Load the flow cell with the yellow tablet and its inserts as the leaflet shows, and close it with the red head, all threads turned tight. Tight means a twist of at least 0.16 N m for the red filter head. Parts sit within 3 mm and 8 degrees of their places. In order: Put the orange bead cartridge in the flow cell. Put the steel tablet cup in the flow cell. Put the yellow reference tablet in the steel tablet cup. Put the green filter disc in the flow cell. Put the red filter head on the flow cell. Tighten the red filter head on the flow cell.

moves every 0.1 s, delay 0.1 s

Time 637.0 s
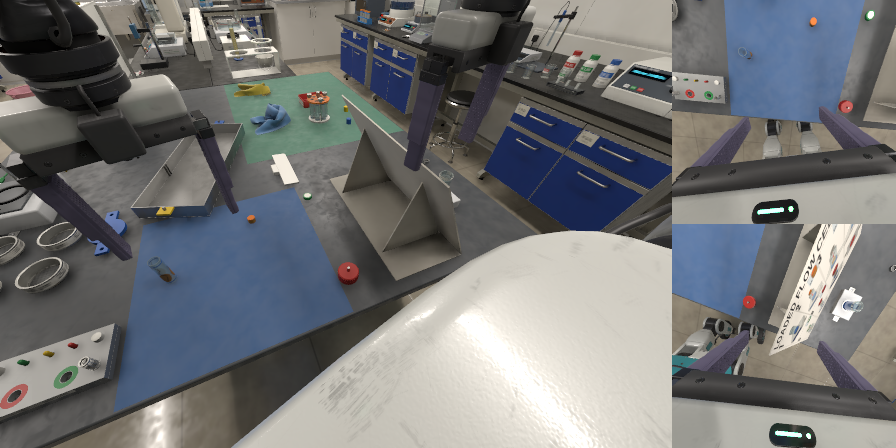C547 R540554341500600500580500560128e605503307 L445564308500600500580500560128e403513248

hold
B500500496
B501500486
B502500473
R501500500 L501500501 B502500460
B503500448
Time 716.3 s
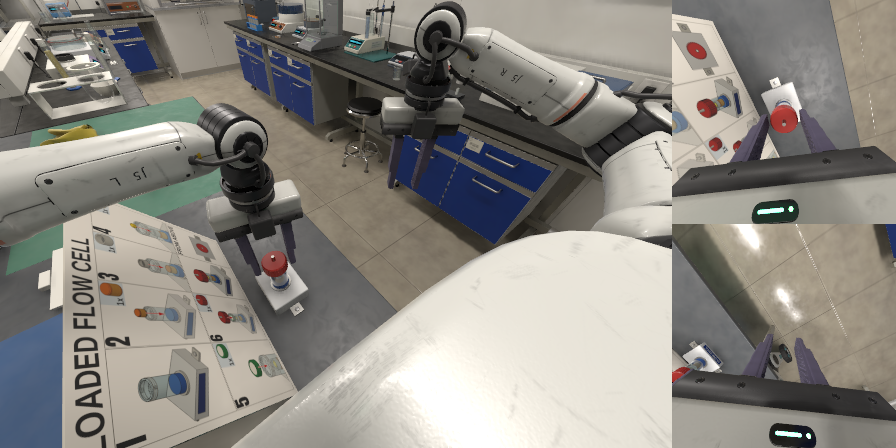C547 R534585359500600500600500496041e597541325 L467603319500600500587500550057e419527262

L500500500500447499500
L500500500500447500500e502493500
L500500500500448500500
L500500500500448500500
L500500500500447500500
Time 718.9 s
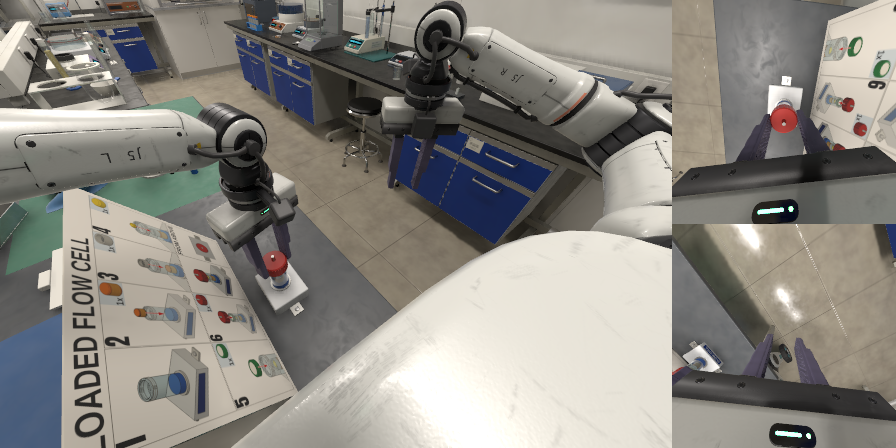C547 R534585359500600500600500496041e597541325 L467602319500600500438500422047e423515261

L500500500500543500490
L500500500500551500500
L500500500500552500500
L500500500500553500500
L500500500500553500500
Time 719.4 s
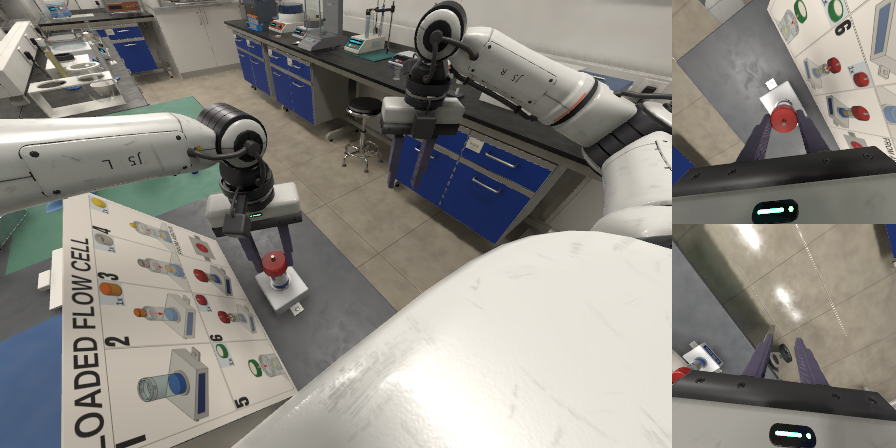C547 R534585359500600500600500496041e597541325 L467602319500600500401500484047e422519261

L500500500500553500500
L500500500500553500500
L500500500500553500500
L500500500500553500500
L500500500500553500500
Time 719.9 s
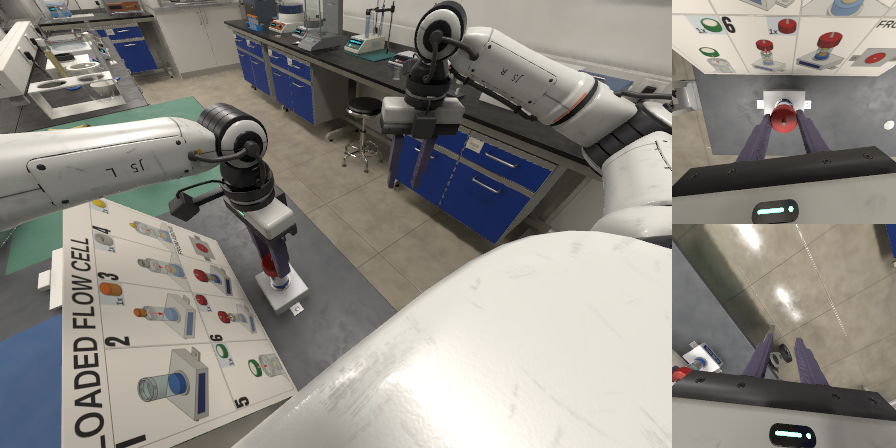C547 R534585359500600500600500496041e597541325 L467603319500600500435500576047e420523262

L499500500500553500500
L499500500500552500500
L499500500500552500500e499502500
L500500500500553500500
L500500500500553500500
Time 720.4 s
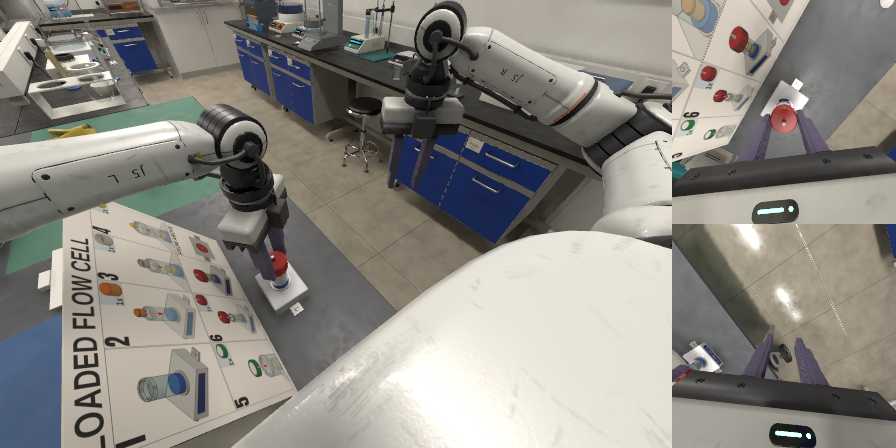C547 R534585359500600500600500496041e597541325 L467603319500600500530500596047e419526262

L500500501500553500500
L500500501500553500500
L500500501500553500500
L500500501500553500500
L500500501500553500500
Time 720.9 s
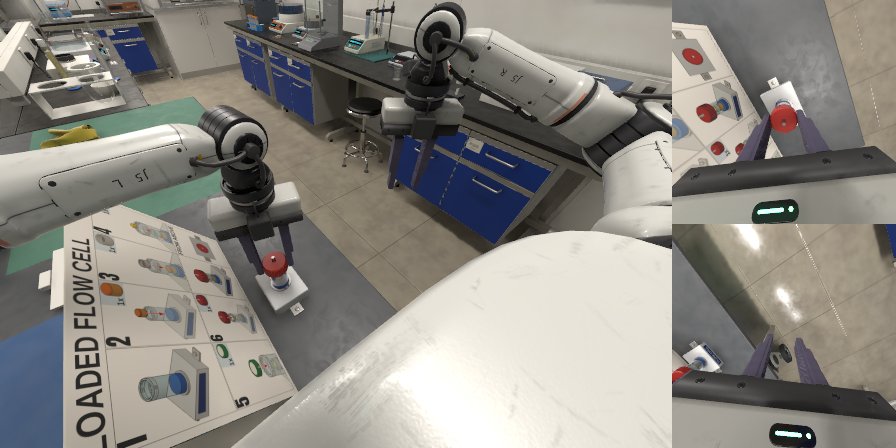C547 R534585359500600500600500496041e597541325 L467603319500600500597500525047e419529262

L500500501500549500500
L500500501500530500500
L500500501500510500500
hold
hold
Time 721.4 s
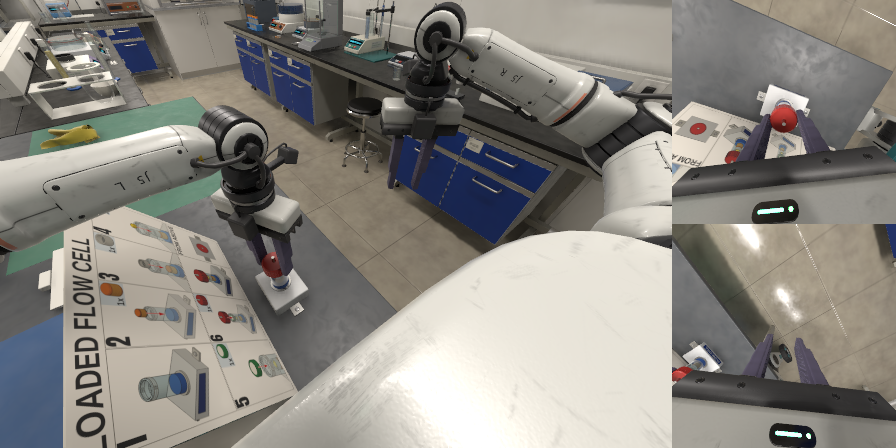C547 R534585359500600500600500496041e597541325 L467603319500600500591500459047e419530262

L500500501501500500510
hold
hold
hold
hold
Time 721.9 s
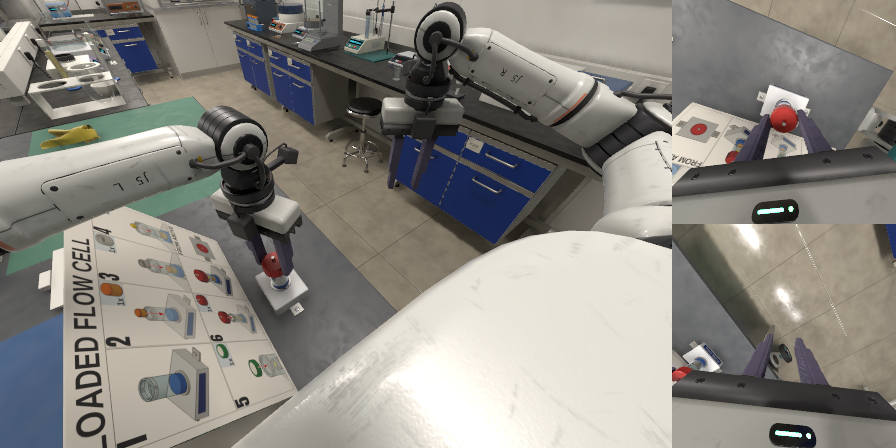C547 R534585359500600500600500496041e597541325 L467603319500600500591500459057e418530262

hold
L500500499500488500500
L500500499500466500500
L500500500500451500500
L501500500500447499500e501494500
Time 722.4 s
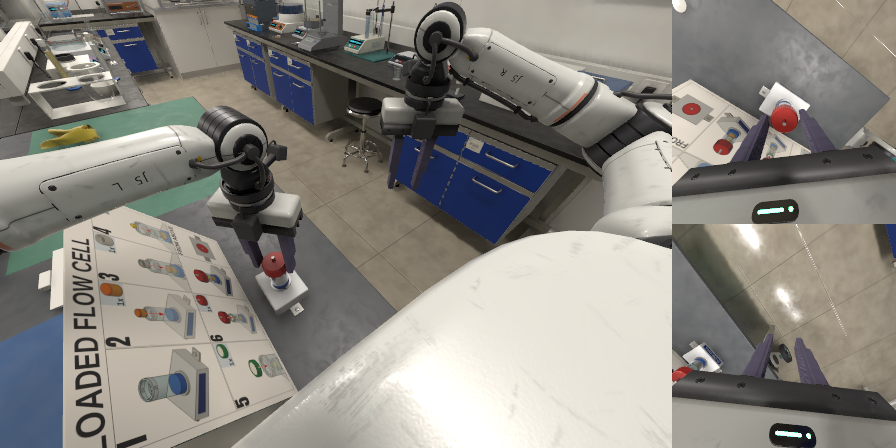C547 R534585359500600500600500496041e597541325 L467603319500600500600500492057e418530262

L500500500500447499500
L500500500500447500500
L500500500500447500500
L500500500500447500500
L500500500500447500500
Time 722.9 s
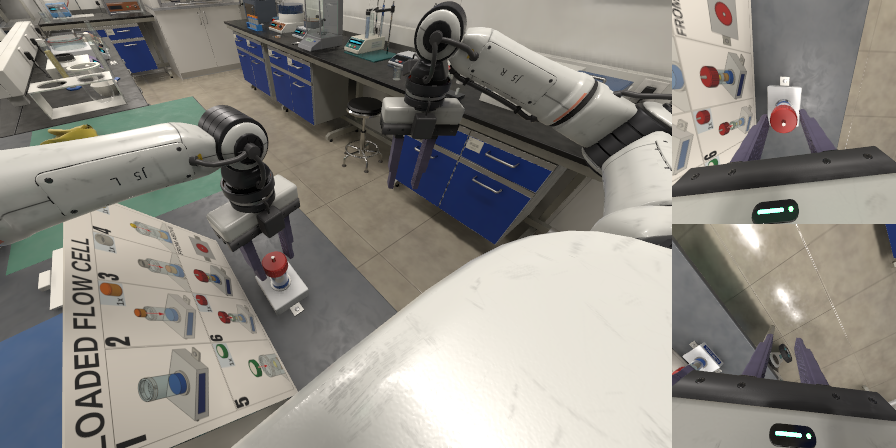C547 R534585359500600500600500496041e597541325 L467603319500600500559500581057e419527262

L500500500500447499500
L500500500500447499500
L500500500500447500500
L500500500500447500500e503491500
L500500500500447500500
